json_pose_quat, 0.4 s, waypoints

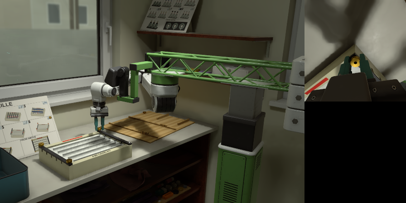R 684 102 95, 0 0 -100, -66 -75 0, 24. Base. Camera -445 1355 678, 51 -82 -25, -84 -54 3
{"arm": {"position": [0.684, 0.102, 0.095], "rotation": [0.001, 0.936, -0.351, 0.003], "gripper": 0.024}, "base": [0.000, 0.000, 0.000]}

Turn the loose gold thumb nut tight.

{"arm": {"position": [0.683, 0.102, 0.095], "rotation": [0.001, 0.868, -0.496, 0.002], "gripper": 0.020}}
